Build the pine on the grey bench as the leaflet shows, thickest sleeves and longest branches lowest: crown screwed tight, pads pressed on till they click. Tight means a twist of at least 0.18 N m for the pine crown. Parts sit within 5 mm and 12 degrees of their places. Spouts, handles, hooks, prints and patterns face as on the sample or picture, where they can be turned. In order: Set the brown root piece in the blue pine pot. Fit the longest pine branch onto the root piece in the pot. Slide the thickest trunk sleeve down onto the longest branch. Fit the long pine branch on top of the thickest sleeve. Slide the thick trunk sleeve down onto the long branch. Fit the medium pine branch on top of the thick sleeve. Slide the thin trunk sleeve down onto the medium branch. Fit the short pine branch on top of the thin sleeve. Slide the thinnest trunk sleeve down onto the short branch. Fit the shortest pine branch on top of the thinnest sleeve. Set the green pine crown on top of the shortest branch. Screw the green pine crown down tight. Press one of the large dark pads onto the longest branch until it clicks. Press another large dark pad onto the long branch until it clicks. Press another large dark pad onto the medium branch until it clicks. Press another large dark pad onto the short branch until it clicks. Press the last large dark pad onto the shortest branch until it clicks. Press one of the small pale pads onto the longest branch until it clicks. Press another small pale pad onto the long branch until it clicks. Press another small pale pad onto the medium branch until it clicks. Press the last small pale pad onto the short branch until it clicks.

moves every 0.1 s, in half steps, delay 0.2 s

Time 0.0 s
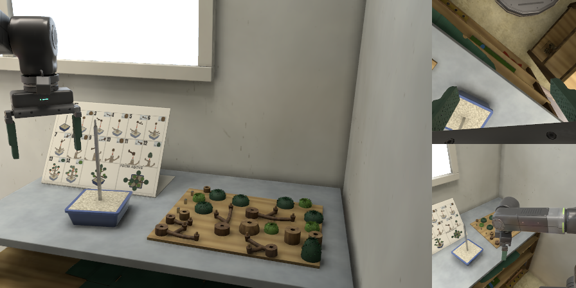C517 R416572451500600500414500449110e413474368

hold
B502499496
B506497486
R500500500 B511494473
B516490460
B521487448
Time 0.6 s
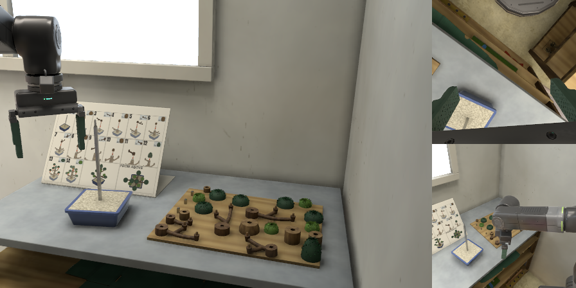C517 R420572454500600500412500452110e414474371

B525485438
B528483431
B529482427
B530481425
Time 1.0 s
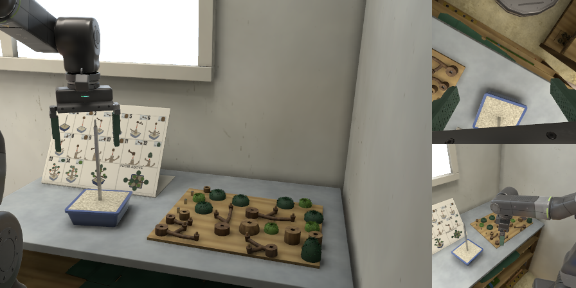C517 R439572465500600500405500468110e419474384

B530482425
B528482428
B526484434
B523486443
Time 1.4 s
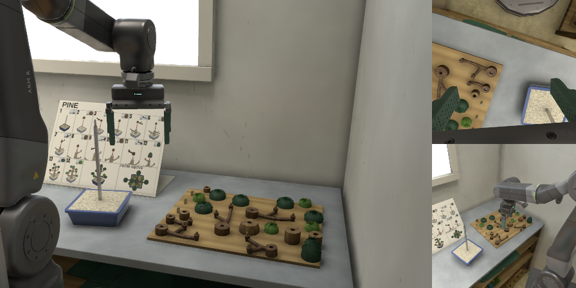C517 R466573474500600500400500490110e429474399

B519489453
B514492465
B508495479
B503498492
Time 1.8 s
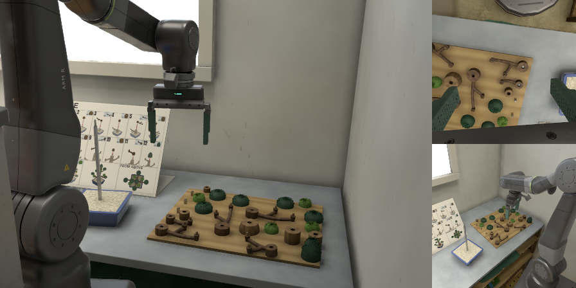C517 R485573476500600500400500505110e437474407

hold
hold
hold
hold
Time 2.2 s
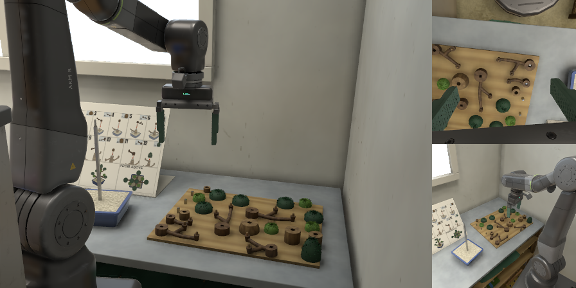C517 R487572475500600500400500506110e438474408

R511510504498502499466
R524522510496504500500
R539534517486508501500
R549544520476514502500
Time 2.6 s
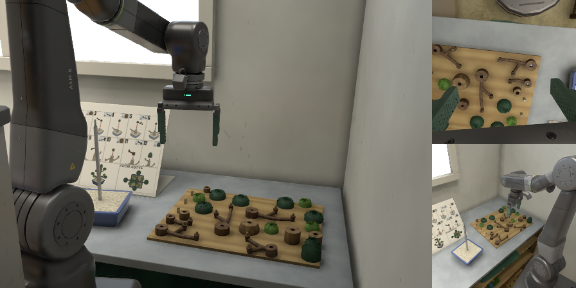C517 R489575476500600498400500508110e439474411

R555550521469518505500
R557552522468520506500
R557550522468520506500
R557550522468520506500
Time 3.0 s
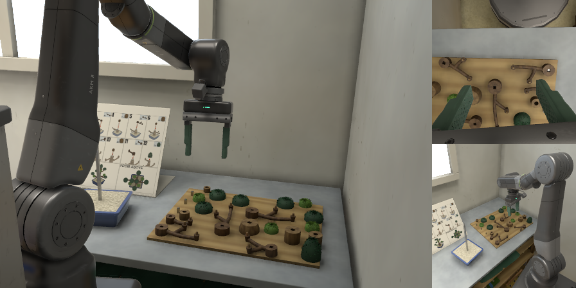C517 R501585481495597478402499520076e452480433

R557550522468518506500
R557550522469518509500
R555550521469520512500
R555550521469520512500
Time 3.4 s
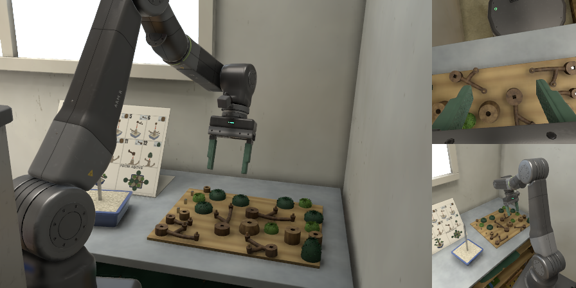C517 R513596486484589457406500534076e468495455

R553550520472518511500
R549546520475516511500
R539536517483512509500
R529526510
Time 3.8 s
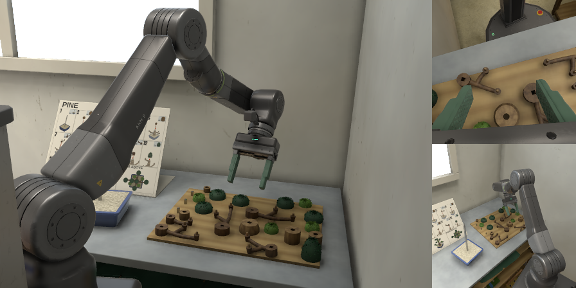C517 R525607491470576442412500547076e484516470

R514512504497502501500
hold
hold
hold
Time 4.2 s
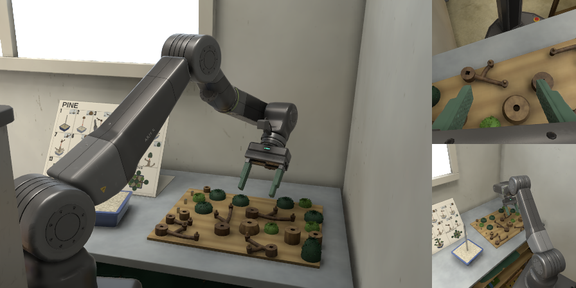C517 R529611493466573440413500549076e488524473

hold
hold
R495496497
hold
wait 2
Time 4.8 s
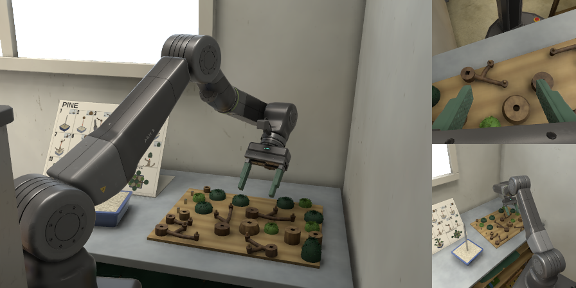C517 R529610493466573440413500549076e488524473

R493510503501500498490
R489526507
R486554512
R487576513
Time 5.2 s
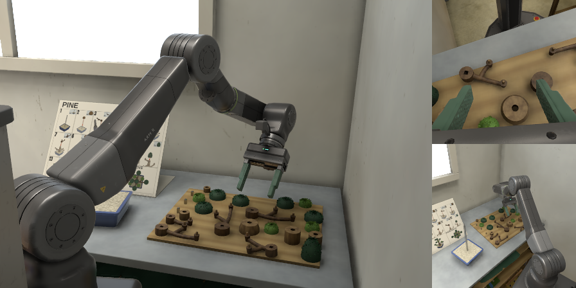C517 R528613494467573441413500549067e488525474

R490588508
R495584501
R497564498
R498540499
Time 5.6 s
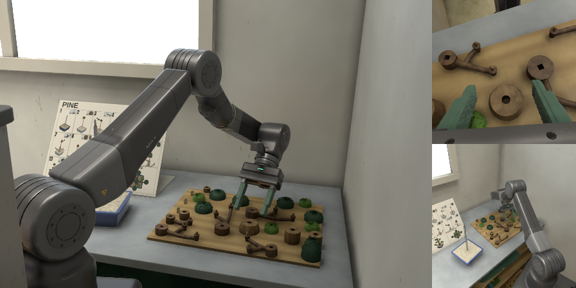C517 R526631496467573440413500549066e490535479

R498518499
hold
hold
R499496497500500500480
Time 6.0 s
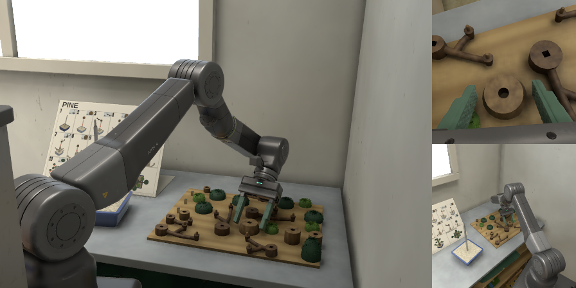C517 R526636496467573441413500549066e490538480

hold
hold
hold
hold
hold
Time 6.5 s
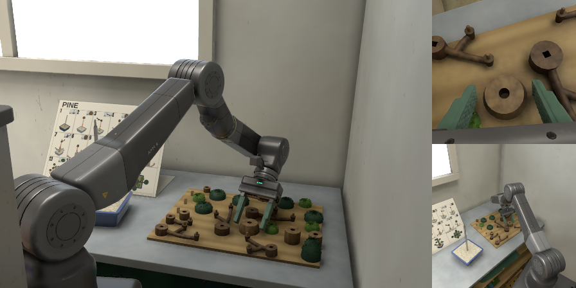C517 R526636496467573441413500549051e491538480

R498498499500500500493
hold
R498500499500500500504
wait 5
R497486498
R497470498
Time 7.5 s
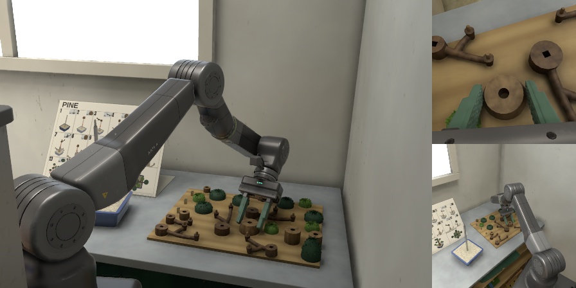C517 R526636496467573440413500549050e491538480

R497446498
R489430498500504500500
R471416501500514500500
R453410504500524500500
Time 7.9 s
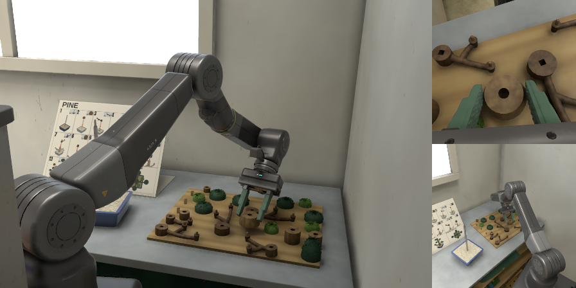C517 R525626496466573441413500550050e489532478

R440414506500532500500
R433424506499536502500
R427432510501538503500
R423434512502540501500
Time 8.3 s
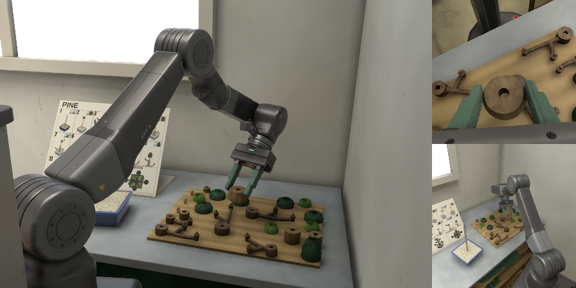C517 R514609497454573450426501568050e483518471

R422438514500540500500
R419442514500538500500
R418446516499538502500
R416446515500540500500
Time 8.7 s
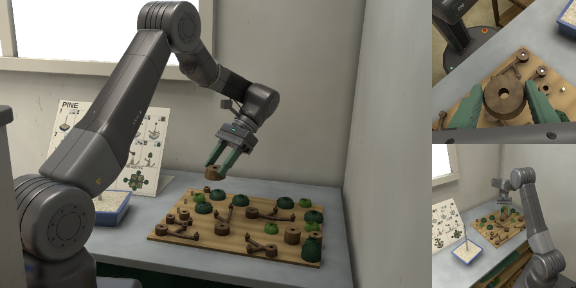C517 R497596500442573465448500586050e475505463

R417448518500540500500
R417448518502538501500
R417448518502538501500
R417446518500538500500
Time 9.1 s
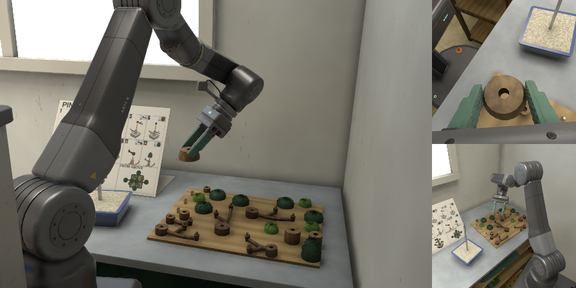C517 R480585504434573483475500597050e466494454

R419446519500538500500
R421446523502538501500
R422444521502538501500
R422442521500538500500
